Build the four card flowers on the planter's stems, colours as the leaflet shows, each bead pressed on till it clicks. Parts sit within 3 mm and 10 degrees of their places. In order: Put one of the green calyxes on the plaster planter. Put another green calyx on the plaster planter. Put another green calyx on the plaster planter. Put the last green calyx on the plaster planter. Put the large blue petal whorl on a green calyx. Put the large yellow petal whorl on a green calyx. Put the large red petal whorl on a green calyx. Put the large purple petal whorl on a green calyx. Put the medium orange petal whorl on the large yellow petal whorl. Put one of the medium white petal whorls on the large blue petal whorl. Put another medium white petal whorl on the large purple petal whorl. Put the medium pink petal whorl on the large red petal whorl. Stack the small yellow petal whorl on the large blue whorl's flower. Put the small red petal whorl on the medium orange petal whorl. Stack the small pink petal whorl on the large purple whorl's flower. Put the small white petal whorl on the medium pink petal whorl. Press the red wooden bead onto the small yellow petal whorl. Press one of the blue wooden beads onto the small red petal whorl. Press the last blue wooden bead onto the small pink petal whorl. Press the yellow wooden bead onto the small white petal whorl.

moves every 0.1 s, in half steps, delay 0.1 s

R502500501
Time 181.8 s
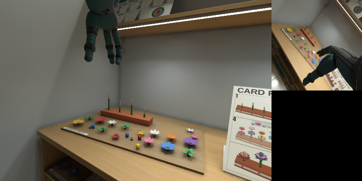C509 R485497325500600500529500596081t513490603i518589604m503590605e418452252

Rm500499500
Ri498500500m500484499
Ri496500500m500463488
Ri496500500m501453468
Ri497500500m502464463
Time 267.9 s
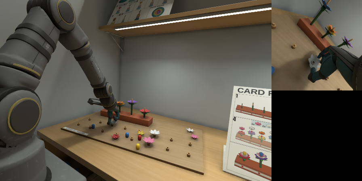C509 R476574424500600500542500591022t513515591i513563592m505537562e447470349

Rt500497500i501495500
Rt500498499i500499499
R501500498t500500499i500499499m500500499
Rm500500498
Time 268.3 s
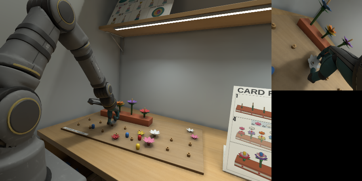C509 R476573424500600500542500591022t513514591i514560591m505537562e447470349

Rt500502500i500498500m500500497
Rt500502500
Rm500500498
Rt500502500i500497500m500500498
hold
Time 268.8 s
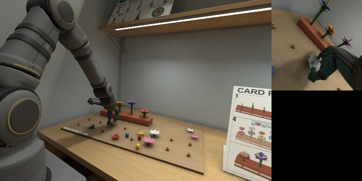C509 R476573424500600500542500591020t513516590i514560591m505537559e447470349

R502498501
R502486501
R501466503500498500500
R497434516500490500500
R492410531500482500500
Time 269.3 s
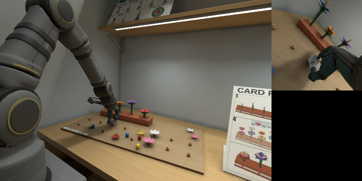C509 R476571424500600500541500591019t514516591i514560592m505537557e447469347

R487396551500476500500
R483398564500474500500
R479402575499474502500
R477410581499474502500
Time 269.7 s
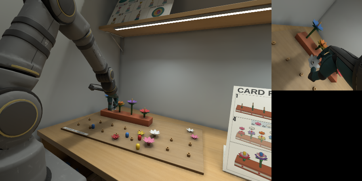C509 R474555431501600500530500595019t514516591i514560592m505537557e451466341

R475416587499474502500
R473422592502474501500
R471432598502474501500
R471444600502474501500
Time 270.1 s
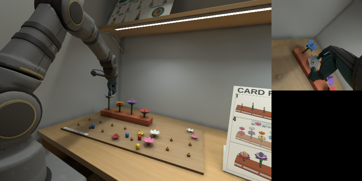C509 R470540446500600499515501599019t514516591i514560592m505537557e454470346

R475466587502478501500
R481484568502484501500
R491496539
hold
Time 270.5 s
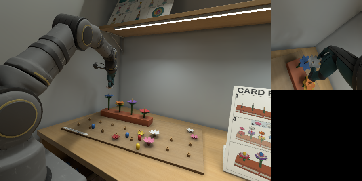C509 R465533461500600499501501600019t514516591i514560592m505537557e457480358

hold
hold
hold
R501510498504500495500
R499522496505500491500
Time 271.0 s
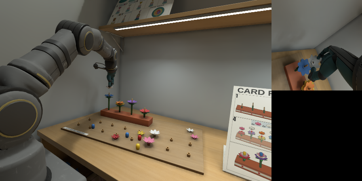C509 R464533464500600500500500600019t514516591i514560592m505537557e457482360

R499534496505500491500
R499538497
R501542498
R501544498
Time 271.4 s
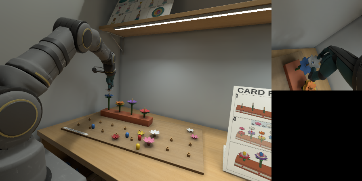C509 R464538463504600502500498600019t514516591i514560592m505537557e456480359

R503532499t500500499i500499499m500500501
R502518501t499497499i500504499m500500503
Rt499495500i499508499m500500505
Rt499495500
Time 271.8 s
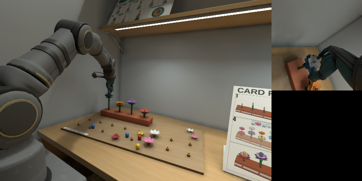C509 R464544463504600502500498600020t513516590i514560592m505536558e456481360

R501498498t500497500
hold
hold
hold
R503478499
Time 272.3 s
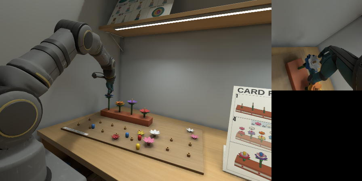C509 R464544463504600502500498600029t513511590i513568591m505537562e456481360

R506458496500502500500
R525446475500514500500
R548454451499530502500
R570474429499540502500
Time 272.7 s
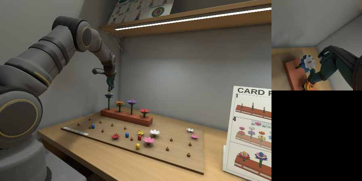C509 R466538461504600502504498600029t513511590i513568591m505537562e456480358

R580494419499546502500
R585512417499546502500
R583520416499546502500
R583524416499546502500
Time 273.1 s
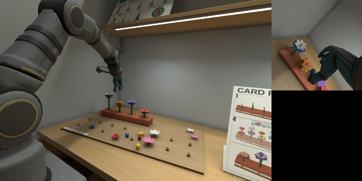C509 R480537448503600501531498595029t513511590i513568591m505537562e454471349

R583528416499546502500
R582532418500546500500
R582534418500546500500
R580536419499546502500
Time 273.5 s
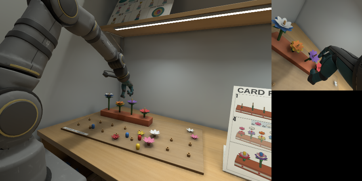C509 R494542433503600501556498583029t513511590i513568591m505537562e452467343

R580540419499546502500
R579544421499546502500
R579546423499546502500
R576550424499546502500
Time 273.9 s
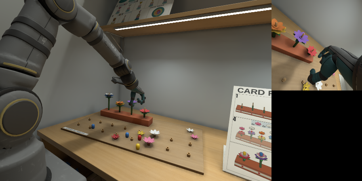C509 R508549419501600500577499564029t513511590i513568591m505537562e451466341

R576554424499546502500
R574558426500546500500
R570560429500544500500
R557552443500538500500
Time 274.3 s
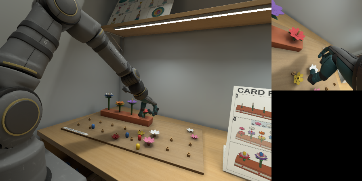C509 R521559406500600500591500541029t513511590i513568591m505537562e452469345

R541542459500528500500
R523524476498516499500
hold
R503502497
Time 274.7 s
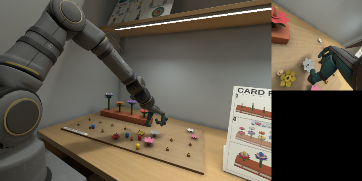C509 R527566399500600500597500526029t513511590i513568591m505537562e453472350

R502500501500500500500
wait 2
R500516500
R497532501500502500500
R497542501
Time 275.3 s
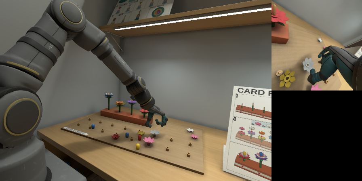C509 R528566399500600500597500525029t513511590i513568591m505537562e453473351

R500538500
R500526500
hold
hold
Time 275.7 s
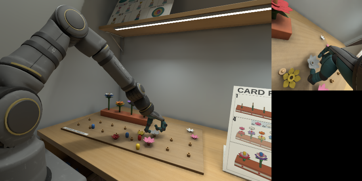C509 R527573399500600500597500524029t513511590i513568591m505537562e453476355

Rt500502500i500497500
Rt501505500i501495500
hold
Rt501504500i501495500
Ri500495500
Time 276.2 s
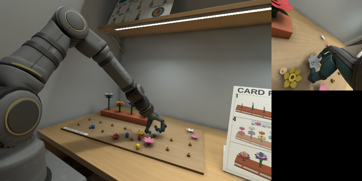C509 R527573399500600500597500524023t514515590i514564591m505537562e453476356

Ri500495500
Rt500502500i500495500
Rt499499500i500499500
Rt499500499i500498499m500500498
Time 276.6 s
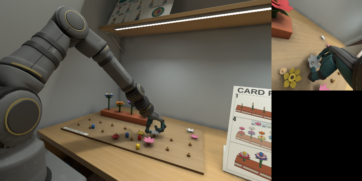C509 R527573399500600500597500524020t514516591i514560592m505537562e453476356

Rt500502499i501496499m500500497
Rt501503499
Rm500500497
hold
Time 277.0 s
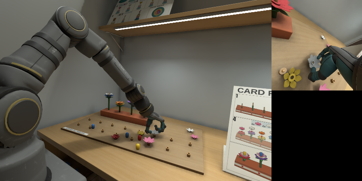C509 R527573399500600500597500524020t514516590i514560592m505537560e453476356

hold
R502484501
R499462504
R489430521500492500500
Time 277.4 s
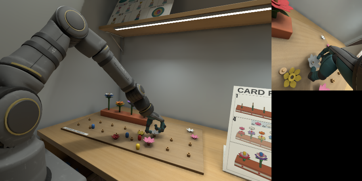C509 R527573399500600500597500524019t514517591i514560592m505537558e453476355

R475406542500482500500
R463398566500476500500
R454402580500474500500
R447412590499474502500
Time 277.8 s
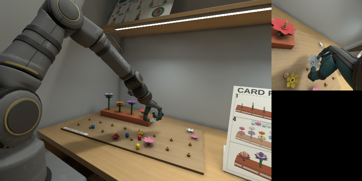C509 R524559405500600500595500532019t515517591i514560592m505537558e452470348

R443420595499474502500
R441426600499474502500
R440434604500474500500
R436446609502474501500
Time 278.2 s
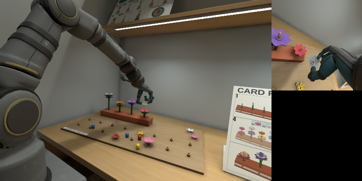C509 R514544422500600499588500547019t515517591i514560592m505537558e451469347

R436460607502474501500
R444478591502478501500
R460494569500484500500
R476500540
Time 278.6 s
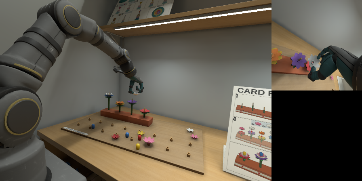C509 R503536440500600499580500560019t515517591i514560592m505537558e450473353

Rt499501500m500500499
R499500504502498501500
hold
hold
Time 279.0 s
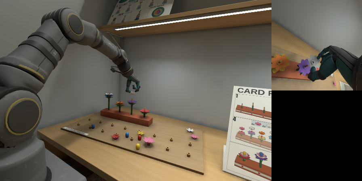C509 R499536445500600499578500563019t514517591i514560592m505537557e450476356

R503512497502498494500
R502526494505496491500
R501536496
R501538498
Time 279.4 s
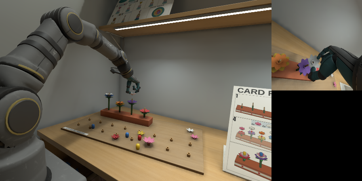C509 R500538445502600501577498564019t514517591i514560592m505537557e450475355

R503542499501500498500
R503544499i500497498
R503534499t500501500i500499500
Rt500499500i500501500
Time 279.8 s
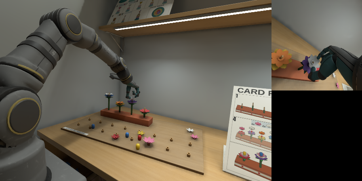C509 R500546445504600502577495564019t514516591i514560592m505537557e449476357

Rt500498500i500502500
Rt500497500i500503500
Rt500497500i500503500
Rt499495500i499507500m500500502
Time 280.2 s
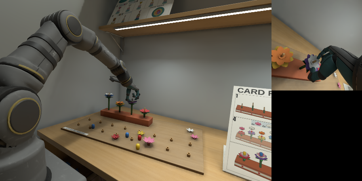C509 R500548445504600502577495564022t514515591i514562592m505537557e449477357

Rt499497499m500500504
Rt498498499i499504499m500500504
Rt500500499m500500503
hold
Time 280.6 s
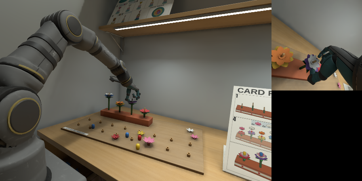C509 R500548445504600502577495564029t513511591i513568592m505536560e449477357

Rm500500501
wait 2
R501478498
R503460492
R512458464499494502500
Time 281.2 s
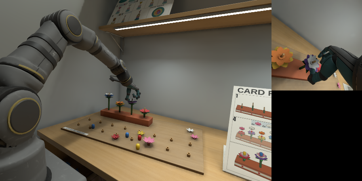C509 R500546445504600502577495564029t513511590i513568591m505536562e449477357

R524474430497486501500
R533504401497480501500
R535526389497476501500
R536544388499476504500
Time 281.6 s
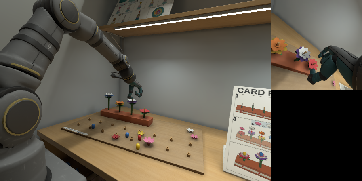C509 R504543433504600502571496570029t513511590i513568591m505536562e450470349

R538550386499476504500
R538552388499478504500
R538554388497478501500
R535554389497478501500
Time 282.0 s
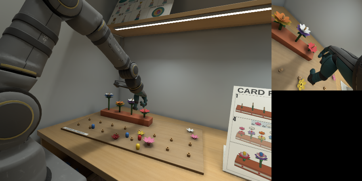C509 R510552413502600501560498580029t513511590i513568591m505536562e456465337

R537554390497478501500
R539550391497478503500
R538546393497478503500e561514419
R531536407499480502500e548516426
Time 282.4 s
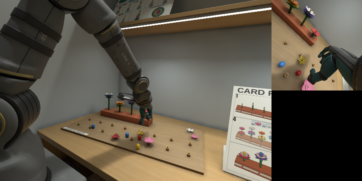C509 R516561394501600500549500587029t513511590i513568591m505536562e465465325

R525526426500484500500
R515514455500490500500
hold
hold
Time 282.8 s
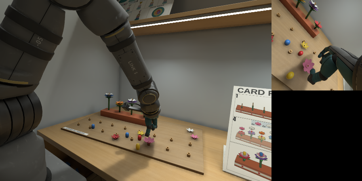C509 R520566382500600500541500591029t513511590i513568591m505536562e472467313

R503500499
hold
hold
R502514501
